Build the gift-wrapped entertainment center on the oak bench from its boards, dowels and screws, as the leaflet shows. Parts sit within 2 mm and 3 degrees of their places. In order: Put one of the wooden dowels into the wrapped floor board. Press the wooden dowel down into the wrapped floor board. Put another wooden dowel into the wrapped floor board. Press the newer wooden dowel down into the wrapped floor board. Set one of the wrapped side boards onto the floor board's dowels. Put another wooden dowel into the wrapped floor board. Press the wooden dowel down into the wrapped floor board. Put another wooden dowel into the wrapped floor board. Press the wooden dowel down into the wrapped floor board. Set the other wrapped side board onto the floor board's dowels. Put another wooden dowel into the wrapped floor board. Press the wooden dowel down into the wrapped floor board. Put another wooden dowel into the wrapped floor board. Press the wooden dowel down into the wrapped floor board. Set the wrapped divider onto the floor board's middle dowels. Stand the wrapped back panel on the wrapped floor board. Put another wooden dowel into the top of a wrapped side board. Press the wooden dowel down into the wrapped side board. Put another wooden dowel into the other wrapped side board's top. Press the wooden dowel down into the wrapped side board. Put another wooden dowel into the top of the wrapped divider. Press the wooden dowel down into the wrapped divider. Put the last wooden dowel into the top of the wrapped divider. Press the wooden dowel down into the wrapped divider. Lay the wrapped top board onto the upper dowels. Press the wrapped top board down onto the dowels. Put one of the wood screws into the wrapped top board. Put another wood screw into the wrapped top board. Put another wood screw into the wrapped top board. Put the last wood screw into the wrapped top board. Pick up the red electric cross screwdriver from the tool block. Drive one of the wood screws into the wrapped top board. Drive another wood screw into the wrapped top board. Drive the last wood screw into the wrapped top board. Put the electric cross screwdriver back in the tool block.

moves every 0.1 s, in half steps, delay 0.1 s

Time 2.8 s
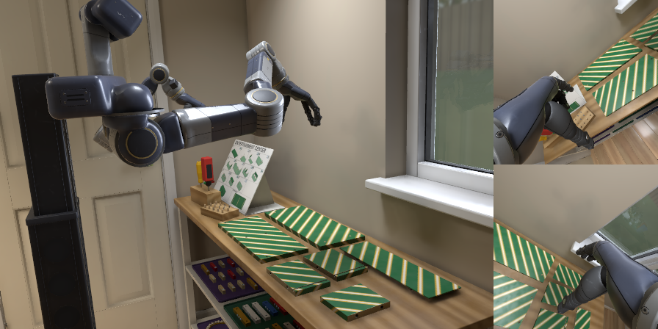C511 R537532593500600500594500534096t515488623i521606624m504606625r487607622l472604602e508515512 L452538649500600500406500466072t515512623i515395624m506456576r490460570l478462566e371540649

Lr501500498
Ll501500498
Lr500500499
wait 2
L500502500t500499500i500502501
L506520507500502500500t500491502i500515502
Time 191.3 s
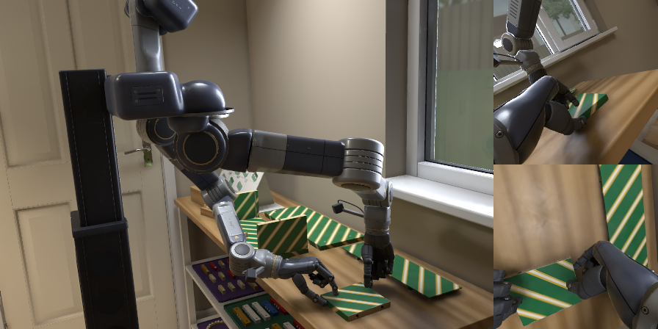C511 R570629515473579444533562571012t515529624i515568626m507543574r490540566l479539560e550538460 L543628502563574476425566508013t516474625i515436625m507456574r490460565l478461559e472584589

R506452480i501496499e504468483 L510452481t498496499
R509456475i501495499e500474475 L513452476t497495498e520492487
R510462471i501494499e498480474 L515458476t497494498e521490483
R507470470502500501500i501494499e497484472 L517468475502498500500e522492478
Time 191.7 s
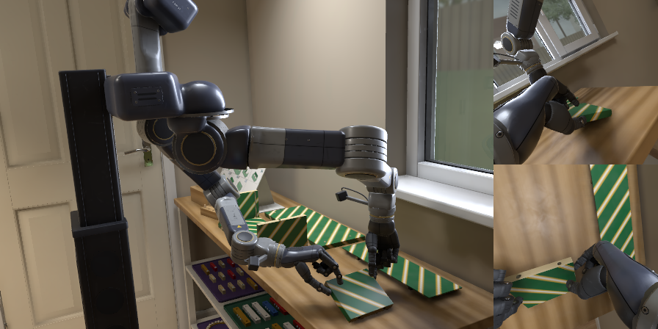C511 R573619510473579445533562572012t515529624i515568626m507543574r490540566l479539560e551532454 L545619498563574476425566508013t516473625i515436625m507456574r490460565l478461559e474583588

R505478470512500507500i501493499 L517474477514498505500t497494499
R504482472524500513500i501492498 L518478481525498510500t497493499
R504488472528500516500 L518484479529500512500
R504492472530500515500i501490498 L517486477531500511500t496491498
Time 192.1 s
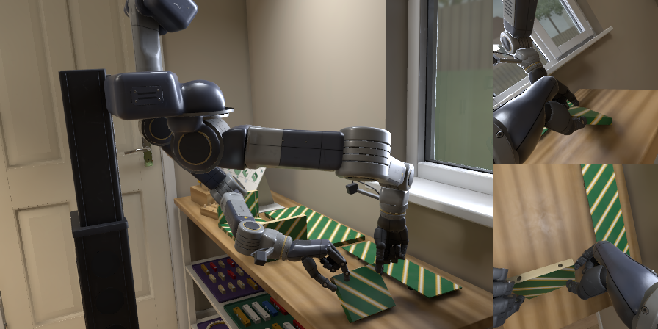C511 R575614504468584455530554579012t515529624i514568626m507543574r490540566l479539560e549531445 L548615492558580486421559515014t516475625i515436625m507456574r490460565l478461559e480581582

R506494472530500515500i502490498 L518488479532500513500t496490497
R506496472528500516500i502489498 L518490481532500513500t495490497e548466452
R503500470528498516500 L518492479532498513500t495490497e545464448
R503500470531498517500i502488497 L520494479531498511500e538464444
